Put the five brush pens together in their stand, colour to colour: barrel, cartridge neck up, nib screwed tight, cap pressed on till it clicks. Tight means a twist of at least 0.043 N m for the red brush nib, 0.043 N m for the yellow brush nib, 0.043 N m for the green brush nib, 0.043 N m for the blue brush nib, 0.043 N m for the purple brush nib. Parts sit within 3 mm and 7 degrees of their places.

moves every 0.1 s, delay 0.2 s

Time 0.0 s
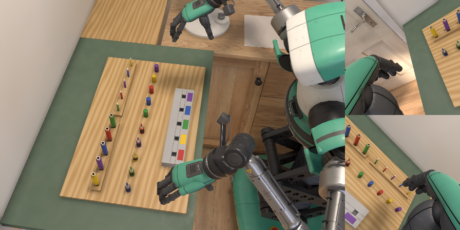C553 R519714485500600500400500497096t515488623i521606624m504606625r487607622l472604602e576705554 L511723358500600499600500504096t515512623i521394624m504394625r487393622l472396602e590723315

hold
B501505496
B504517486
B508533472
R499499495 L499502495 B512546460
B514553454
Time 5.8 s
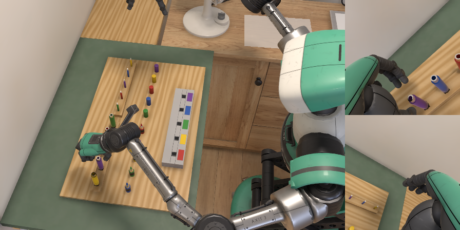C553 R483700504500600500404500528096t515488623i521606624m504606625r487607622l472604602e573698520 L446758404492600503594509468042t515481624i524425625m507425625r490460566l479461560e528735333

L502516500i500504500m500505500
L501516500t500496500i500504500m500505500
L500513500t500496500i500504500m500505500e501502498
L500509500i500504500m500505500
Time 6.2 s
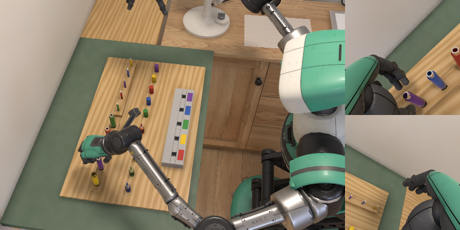C553 R483700504500600500404500528096t515488623i521606624m504606625r487607622l472604602e573698520 L446762404491600501594509467033t515477624i524429625m507430625r490460566l479461560e529737333

Lt500496500i500504500m500505500
Lt500496500i500504500m500505500
Lt499496500i500504500m500505500
Lt499496500i500504500m500505500
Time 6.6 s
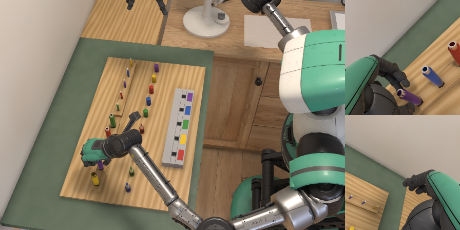C553 R483700504500600500404500528096t515488623i521606624m504606625r487607622l472604602e574698520 L446766404491600501594509467024t516473624i524434625m507436625r490460566l479461560e529738332

Lt500496500i500504500m500505500
L501499500t500496500i500504500m500505500
L501494500t500496500i500504500m500506500
L501488501t500501500i500504500m500501500
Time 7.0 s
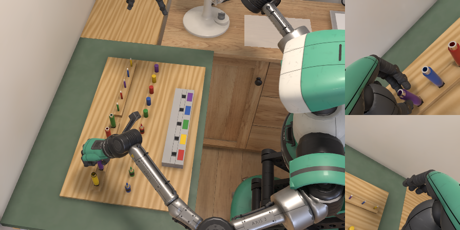C553 R483700504500600500404500528096t515488623i521606624m504606625r487607622l472604602e574698520 L446766404491600501594509467014t515469624i524439625m507442626r490460566l479461560e529738332

L503481504i500505500
L508477509t500498499i500501500m499502499
L518477519t501491498i499501499m499505498l500500499
L527479529t501486496i499503498m499507497r500500497l500500497
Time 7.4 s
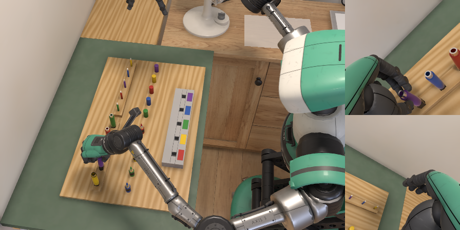C553 R483700504500600500404500528096t515488623i521606624m504606625r487607622l472604602e574698520 L447760405491600501594509467012t515470625i524443626m507444626r490460566l479461560e529736333

L533484536t501489497m500505498
L536488540500500499500t501489497i499505498m500506497r500500497
L537492541t500489497m500507497r500500497l501499497e495494518
L538493541t500487496i499506498
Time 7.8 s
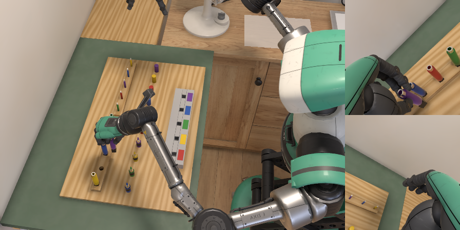C553 R483700504500600500404500528096t515488623i521606624m504606625r487607622l472604602e574698520 L458753417491600501594509467009t516467624i524442625m506445625r490460563l479461557e527734336

L538495540t500485496m499508497r500500497
L538496540r500500497l500500498
L538497541i498506498l500500498
L538498541t500488496m500507496r500499497l500500498
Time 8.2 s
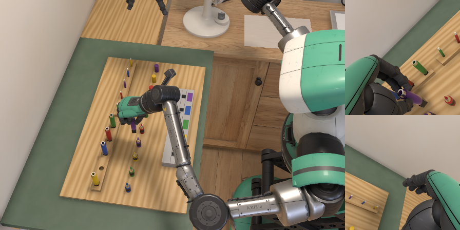C553 R483700504500600500404500528096t515488623i521606624m504606625r487607622l472604602e573698520 L474750433491600502594509468008t516466624i524442625m506445626r490460560l479460554e525732345

L538500541t499489496i499506498l500499498e499495532
L538501541t499488496e500494533
L537502540501499499500t499489496i499505498m500506497r499499499
L537503540t499488496l500499499
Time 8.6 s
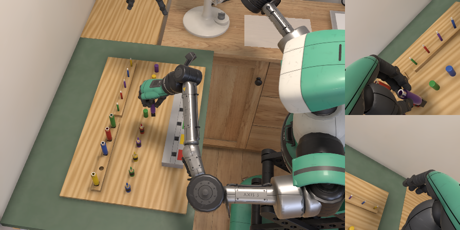C553 R483700504500600500404500528096t515488623i521606624m504606625r487607622l472604602e573698520 L490750450491600502594509468008t516467624i524442625m506446625r491459557l479459552e524731357

R500499500 L537504540r499499499e507496538
L537506540r500498499e508485535
L534508536e508478529
L528511529e508478524
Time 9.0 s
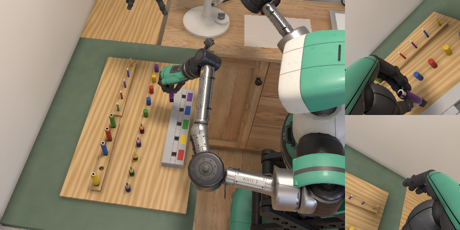C553 R483700504500600500404500528096t515488623i521606624m504606625r487607622l472604602e573698520 L505752466492600503595508469008t516467624i523442625m507446625r490458556l478458551e526730372

L517512518t499485495i499506498m499507496e505485514
L508511509e503492507
L502507502m499507497
Lt499486496
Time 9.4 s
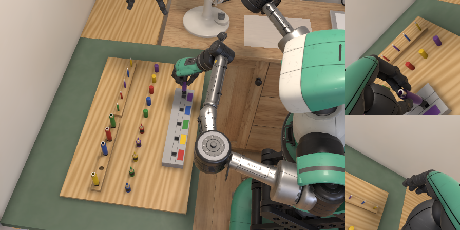C553 R483700504500600500404500529096t515488623i521606624m504606625r487607622l472604602e573698520 L515756477492600502595508468008t516467624i524442625m507446625r490457556l478458551e529722382

hold
hold
L500500499500504501500e499492497
L499500499499508501500e498486492
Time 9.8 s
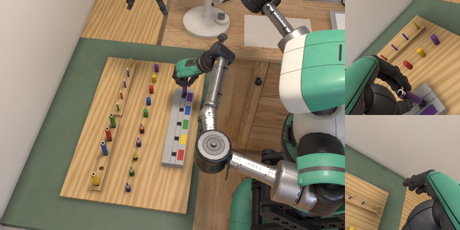C553 R483700504500600500404500528096t515488623i521606624m504606625r487607622l472604602e573698520 L515758477492600503594508468008t515466624i524442625m506445626r490457556l478458551e529721383

L499499498498510501500t499489497i499505499e498484490
L499499498498510501500t499491497i499504499m500506497e499485492
L499499499499509501500
L499500499499509500500
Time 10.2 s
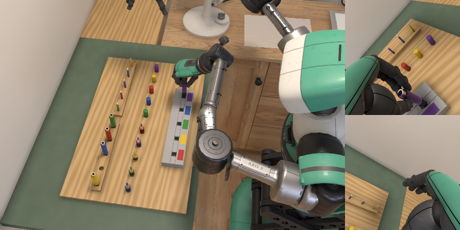C553 R483700504500600500404500528096t515488623i521606624m504606625r487607622l472604602e573698520 L515758476491600501590509458008t515466624i524442625m506445626r490457556l478458551e528717380

L500502499499506500500
L500503499
L500506500
L500508500
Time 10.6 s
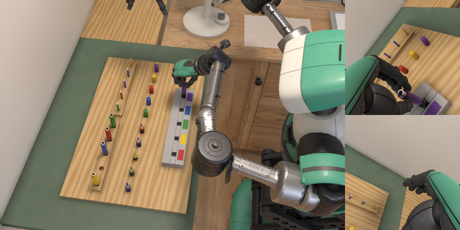C553 R483700504500600500404500528096t515488623i521606624m504606625r487607622l472604602e573698520 L514759476490600501586509449008t515467624i524442625m507445625r490457556l478458551e528715377

L500509500t499489497m499506497
L500508500
L500506500e500499500
L501504500
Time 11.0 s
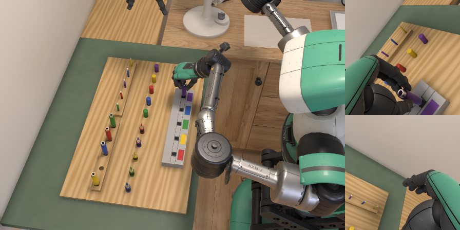C553 R483700504500600500404500528096t515488623i521606624m504606625r487607622l472604602e573698520 L514762476491600501586508449008t515467624i524442625m506445625r490457556l478458551e528717377

hold
hold
L500500499
hold
Lt499492498m500505498
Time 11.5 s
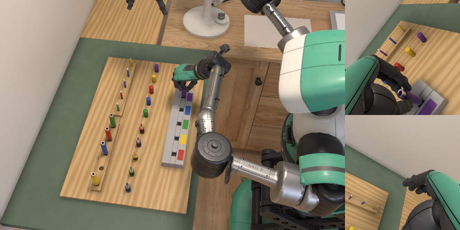C553 R483700504500600500404500528096t515488623i521606624m504606625r487607622l472604602e573698520 L515763476491600501586509449008t515467624i524442625m506445625r490457556l478458551e528717377

L500500500t500497499i500501499m500502499
L500501500t500501500i500499500m500499500
Lt500501500i500498500
Lt500502500i500498500m500498500
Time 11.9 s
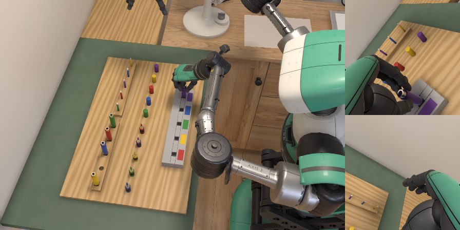C553 R483700504500600500404500528096t515488623i521606624m504606625r487607622l472604602e573698520 L514764476491600501586509449009t515468625i524442625m506445626r490457556l478458551e528717377

Lt500502500i500497500m500497500
L500498500t500506500i500494500m500492500r500501501l500501501
L500494500t500510500i500489501m500486500r500501502
L500488500t500512500i500487501m500484500r500502506l501502505
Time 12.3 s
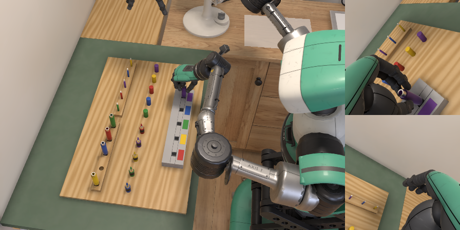C553 R483700504500600500404500528096t515488623i521606624m504606625r487607622l472604602e573698520 L514764476491600501586509449015t515470625i524439625m506442626r490457556l478458551e528717377

L499483498t500508500i500490500r500501504l500501504
L495481495500499500500r500501507l500501503
L485486486500497500500r500501505l500501505
L475493477501496500500
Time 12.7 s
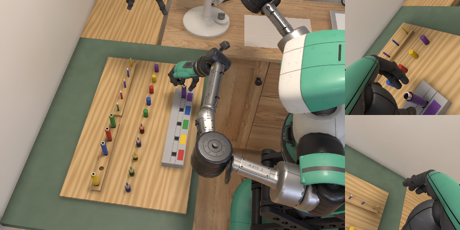C553 R483700504500600500404500528096t515488623i521606624m504606625r487607622l472604602e573698520 L514759476490600501586509449041t515481625i524426626m506426626r490459561l478460555e528715377

L466497469501494500500e494499471
L462498464501494500500r500500501e495498469
L460498463500493500500
L460499462500493499500
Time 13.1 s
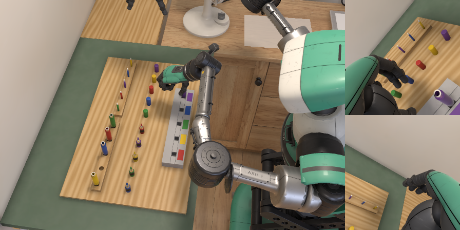C553 R483700504500600500404500528096t515488623i521606624m504606625r487607622l472604602e573698520 L503756466490600501589509455042t515482625i524425625m506425626r490460565l478461559e526715369

L459500463501493500500
L459500463501493500500
L459500463501493500500
L460499462501493500500e501501478
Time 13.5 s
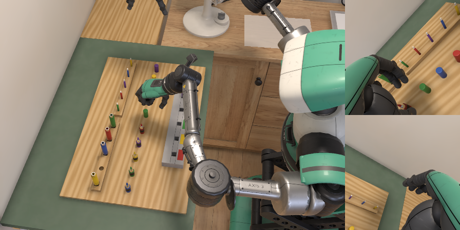C553 R483700504500600500404500528096t515488623i521606624m504606625r487607622l472604602e574698520 L486756451491600501593509464042t515482625i524425625m506425626r490460566l478461560e525716357

L460499462501493500500e502498479
L459499462500493500500
L459500463500493500500
L461501464501493500500
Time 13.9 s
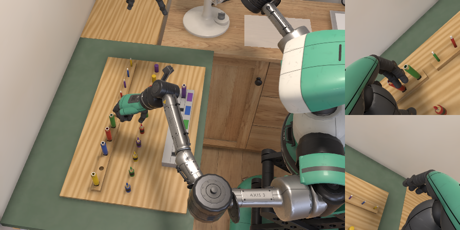C553 R483700504500600500404500528096t515488623i521606624m504606625r487607622l472604602e573698520 L469756436491600502596509474042t515482625i524425625m506425626r490460566l478461560e525717347

L464501467501494500500
L470500472501495500500
L480502481500496501500
L489504490
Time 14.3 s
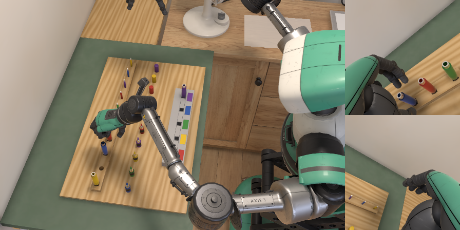C553 R483700504500600500404500528096t515488623i521606624m504606625r487607622l472604602e573698520 L453756422492600501598508482042t515482625i524425625m506425626r490460566l478461560e525718343

L496503496
L499501499500500500500
hold
hold
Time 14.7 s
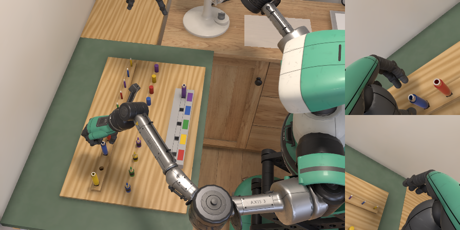C553 R483700504500600500404500528096t515488623i521606624m504606625r487607622l472604602e573698520 L449757418491600501598509485042t515482625i524425625m506425626r490460566l478461560e526720342

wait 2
L500506501t500494500i500505500m500506500
L500512501499501501500
L500517500t500494500i500505500m500506500e500504499
L500517499t500495500i500505500m500506500
L500514500t500495500i500505500m500506500
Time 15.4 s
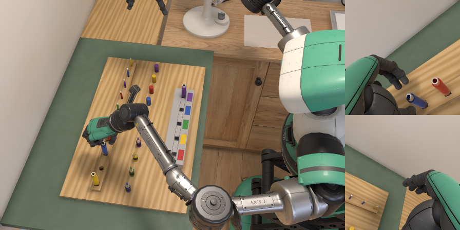C553 R483700504500600500404500528096t515488623i521606624m504606625r487607622l472604602e573698520 L449760418491600501598509484035t515478625i524428625m506429626r490460566l478461560e525721342

L501510500t500495500i500505500m500506500
L500504500t500495500i500505500m500506500
Lt500495500i500505500m500506500
Lt500495500i500505500m500506500
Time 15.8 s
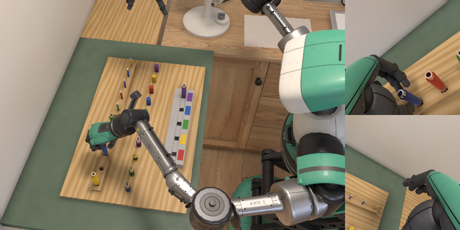C553 R483700504500600500404500528096t515488623i521606624m504606625r487607622l472604602e573698520 L449766418491600500598509484023t515472625i524434625m506436626r490460566l478461560e525722342

Lt500495500i500505500m500506500
Lt500499499i500505500m500501499
Li500505500
L501495500t500496499i500501500m500503499
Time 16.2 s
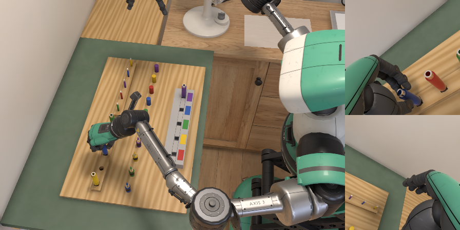C553 R483700504500600500404500528096t515488623i521606624m504606625r487607622l472604602e573698520 L449766418491600500598509484012t515468625i524440625m506442626r490460566l478461560e525723342

L501488501t500490498i499502499m500506499r500500499l501500499
L504479503t501486497i499503498m500507498r500500497l501500497
L510474506i499505498
L522474515m500506497r500500497
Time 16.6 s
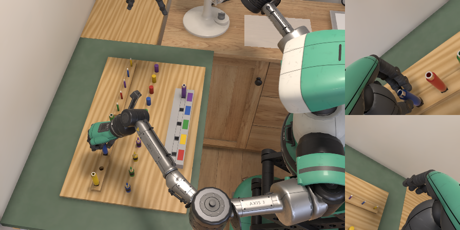C553 R483700504500600500404500528096t515488623i521606624m504606625r487607622l472604602e573698520 L449764418491600500598509484011t515468625i524442626m506443626r490460566l478461559e525722342

L532478522i499506498m500507497r500500497l501499497e500486505
L540483528500500499500e500486508
L544488530t500487496i498507498m499507497r500500497
L546491531t500485495m499508496r500500497l500500498
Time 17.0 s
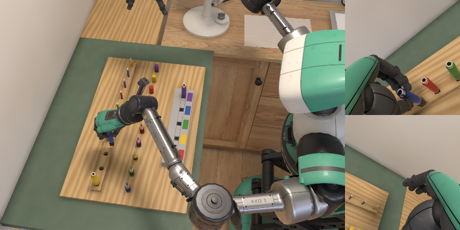C553 R483700504500600500404500528096t515488623i521606624m504606625r487607622l472604602e573698520 L457754423490600501598510484009t516466625i524441625m507444626r490460562l479461556e526717343

L546494532i498507497l500500498
L545496531r500499497l500500498
L545498532t499485495l500499498e500491521
L546500532
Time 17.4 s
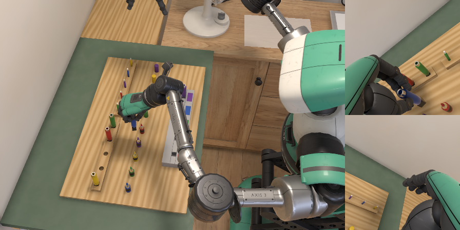C553 R483700504500600500404500528096t515488623i521606624m504606625r487607622l472604602e573698520 L475750436491600501598509484008t517466625i523442626m506444626r491460559l479460553e525714348

L546502531
L546504531500499499500m499507497r499499499l500499500
L544507530
L539510527
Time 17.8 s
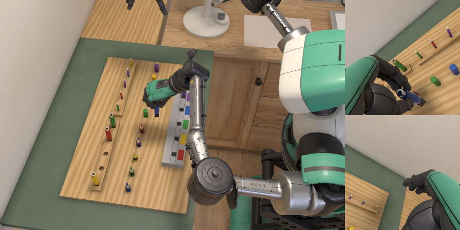C553 R483700504500600500404500528096t515488623i521606624m504606625r487607622l472604602e573698520 L494751448491600501598509484008t517466625i523442625m506445625r491459557l479459551e525711357

L532513522
L521514514
L510512506e501502507
L503507501
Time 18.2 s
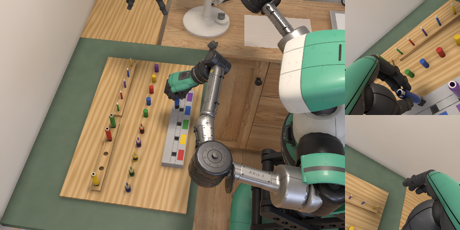C553 R483700504500600500404500528096t515488623i521606624m504606625r487607622l472604602e573698520 L510754459491600501599509485008t517465625i523442625m505444626r490458556l478459551e526712369

Lt498485495i499507498r500499499
L500500500
hold
hold
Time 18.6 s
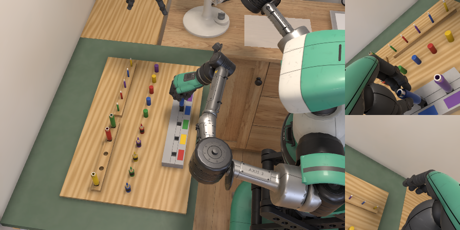C553 R483700504500600500404500528096t515488623i521606624m504606625r487607622l472604602e573698520 L512758461492600501599509485008t516465624i523442625m505444626r490458556l478459551e527713371

hold
L500500500500505500500
L500500500500509500500
L499500499499511500500
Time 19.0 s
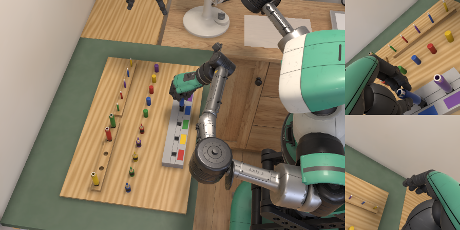C553 R483700504500600500404500528096t515488623i521606624m504606625r487607622l472604602e573698520 L512758461492600501599508485008t516465624i524442625m505444626r490457556l478459551e527713371

L500500499499511500500
L500500500499511500500
L500500500500511500500t497486495
L500500500500512500500
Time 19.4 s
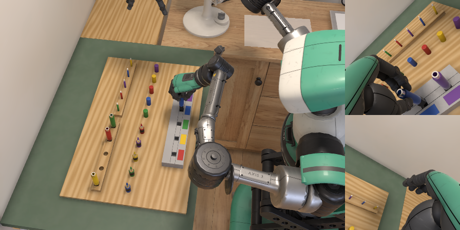C553 R483700504500600500404500528096t515488623i521606624m504606625r487607622l472604602e573698520 L512758461492600501596508471008t516465624i524442625m505444626r490457556l478459551e526714367

L500501500499511499500
L500502500499507499500
L500503500
L500506500
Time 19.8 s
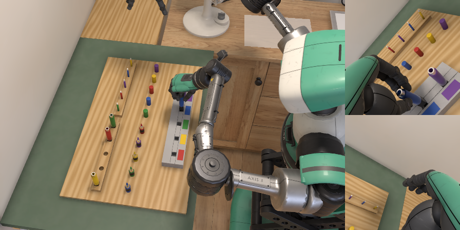C553 R483700504500600500404500528096t515488623i521606624m504606625r487607622l472604602e573698520 L512759461492600501590507456008t515465624i524442625m505444626r490457556l478459551e525715364

L500508500e500500499
L500509500
L500508500
L501507500
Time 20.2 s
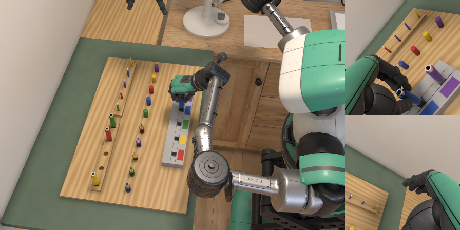C553 R483700504500600500404500528096t515488623i521606624m504606625r487607622l472604602e573698520 L512761461493600501589507454008t515465624i524442625m505444626r490457556l478459551e525716363

L501504500
hold
hold
L500500500
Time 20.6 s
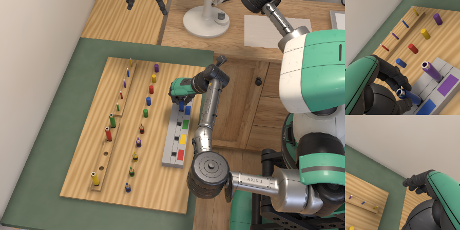C553 R483700504500600500404500528096t515488623i521606624m504606625r487607622l472604602e573698520 L512764461493600501589507454008t515465624i524442625m505444626r490457556l478459551e525717363

hold
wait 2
L500500499t500493498i499503499m500504498
L500501499t499500500i500501500m500501500
Lt500501500i500499500m500499500
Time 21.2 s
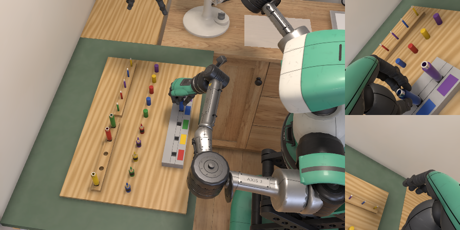C553 R483700504500600500404500528096t515488623i521606624m504606625r487607622l472604602e573698520 L512764461493600501589507454008t515465624i524442625m505444626r490457556l478459551e525717363

Lt500501500i500498500m500498500
Lt500501500i500497500m500497500
L500499500t500502500i500497500m500497500
L500494500t500508500i500491500m500489500r500500503l500501502
